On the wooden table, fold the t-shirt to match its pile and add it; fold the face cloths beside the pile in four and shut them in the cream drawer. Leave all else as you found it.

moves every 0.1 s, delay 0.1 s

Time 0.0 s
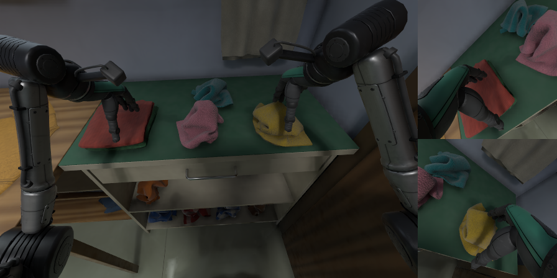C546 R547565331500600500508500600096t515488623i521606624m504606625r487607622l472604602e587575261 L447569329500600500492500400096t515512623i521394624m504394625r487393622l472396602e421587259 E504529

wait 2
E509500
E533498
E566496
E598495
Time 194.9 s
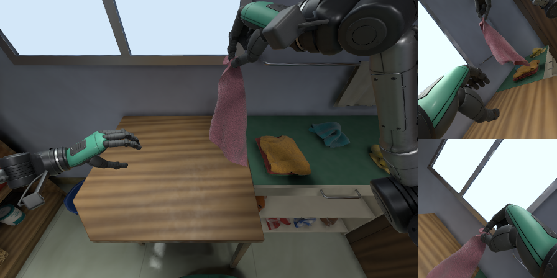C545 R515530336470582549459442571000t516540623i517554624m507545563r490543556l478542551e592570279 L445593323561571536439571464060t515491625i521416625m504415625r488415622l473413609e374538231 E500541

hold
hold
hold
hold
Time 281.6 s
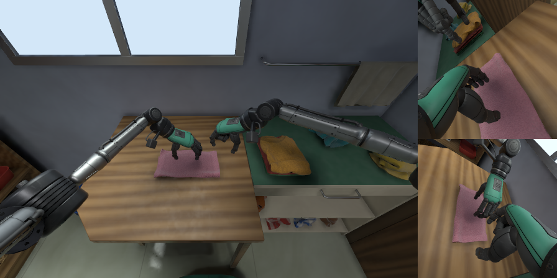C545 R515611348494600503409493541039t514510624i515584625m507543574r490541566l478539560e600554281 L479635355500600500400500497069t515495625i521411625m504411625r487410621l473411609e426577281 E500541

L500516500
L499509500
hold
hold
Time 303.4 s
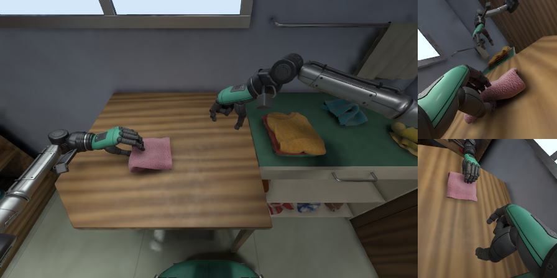C549 R515588341494600503409493541039t514510624i515584625m507543574r490541566l478539560e605545277 L438619336566574512427567487024t515473624i521430625m504439625r487439621l472439609e402583251 E500541

Lt503469489i499517496m500506497l500499500
Lt504468486i499517495m500509497
Lt504473487i499515495m501510497r500502500l500502500
Lt504474487i500515495m501511497r500503500l500503500
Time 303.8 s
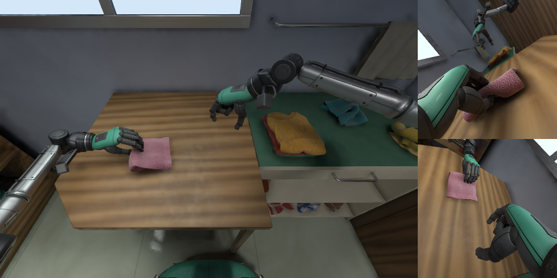C549 R515588341494600503409493541039t514510624i515584625m507543574r490541566l478539560e605545277 L438619336566574512427567487008t515461622i520437624m504439625r487439621l472438609e402583251 E500541

Lt504474487m501511496
Lt504473487i500516495m500512496r500503500l500502500
Lt504472486i499516494r500503500l500502500
Li499517494
Lt504471486m501513496r500503500l500502500
Lm501512495
Lt504471485i500518493m501513495
Lt504470485r501503499l500501500
hold
L500499500
L501494500i498518493
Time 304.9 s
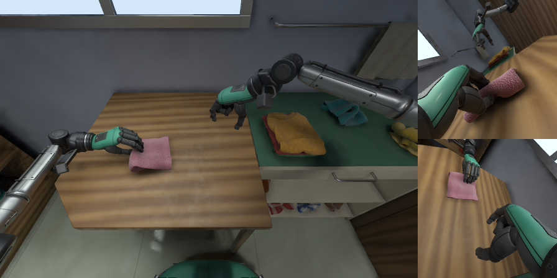C549 R515588341494600503409493541039t514510624i515584625m507543574r490541566l478539560e605545277 L438619336566574512427567487007t516461623i522438625m505440626r488444622l472443609e402583251 E500541

L501488500
L502481500e491496494
L503477499m500514494l500501500e489494493
L504476499500500501500e491495494
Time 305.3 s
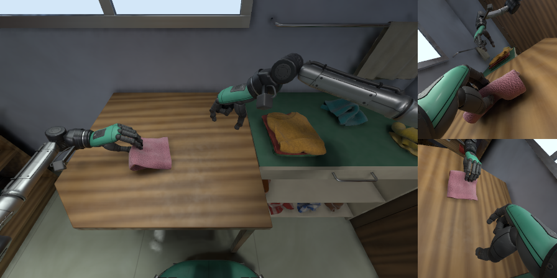C549 R515588341494600503409493541039t514510624i515584625m507543574r490541566l478539560e605545277 L439614336566574512427567487007t516461623i521438625m505440626r488444622l472444609e400582250 E500541

L504475499500500502500
L504475499500500502500
L505475498500501501500
L505476496500501502500
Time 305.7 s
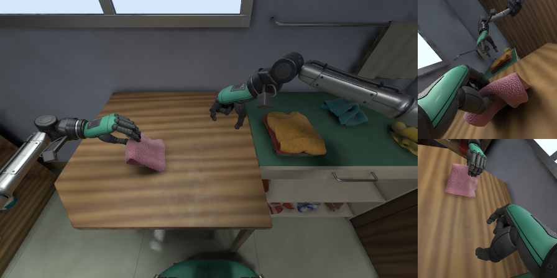C549 R515587340494600503409493541039t514510624i515584625m507543574r490541566l478539560e605545277 L441603336564576512425565487007t516461623i521438625m505441626r488445622l472445609e397579248 E500541

L505476495
L505476495499500502500
L506476494499501502500
L507476493500501502500
